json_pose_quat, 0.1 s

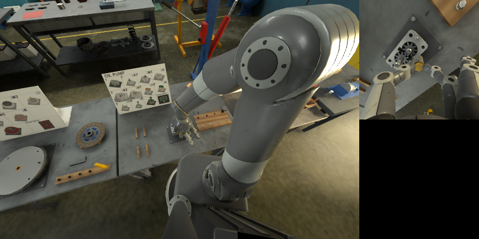R 322 199 79, 0 0 -100, -44 -90 0, 16, tips 0 -21 175, 30 107 171, 0 19 178, -30 97 175. Base. Head 8 60. Camera 6 166 791, 50 7 -87, 14 -99 0
{"arm": {"position": [0.322, 0.199, 0.079], "rotation": [0.001, -0.974, 0.225, -0.001], "gripper": 0.016, "thumb": [0.000, -0.021, 0.175], "index": [0.030, 0.107, 0.171], "middle": [0.000, 0.019, 0.178], "ring": [-0.030, 0.097, 0.175]}, "base": [0.000, 0.000, 0.000], "head": [0.139, 1.047]}

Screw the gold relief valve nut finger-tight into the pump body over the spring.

{"arm": {"position": [0.321, 0.200, 0.078], "rotation": [0.000, -0.945, 0.326, 0.003], "gripper": 0.000, "thumb": [0.000, -0.003, 0.167], "index": [0.030, 0.106, 0.171], "middle": [0.000, -0.012, 0.163], "ring": [-0.030, 0.094, 0.177]}, "head": [0.139, 1.045]}
